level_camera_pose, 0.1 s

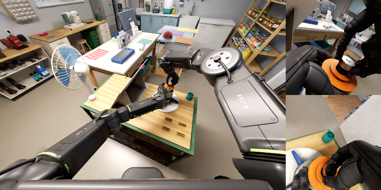R 192 456 508, -17 98 0, 98 17 0, 21, tips 14 23 104, 20 58 105, 4 56 106, -8 36 47, -18 35 42. L 190 497 508, 81 36 47, 50 0 -86, 69, tips 12 2 105, 18 -79 105, 4 -81 105, -11 -78 102, -23 -76 91. Base. Head 0 49. Camera 669, 0 75 66, 100 0 0
R548614377483598500598517500021t500500500i500500500m500500500r500500500l500500500 L547624377581536547550500414069t500500500i500500500m500500500r500500500l500500500 B500500500 E500500

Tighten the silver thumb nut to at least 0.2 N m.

R548614377484598492589518543024t500498500i500502500m500501500l501499501 L547624377581536547550500414068t500499500i500501500 E501500
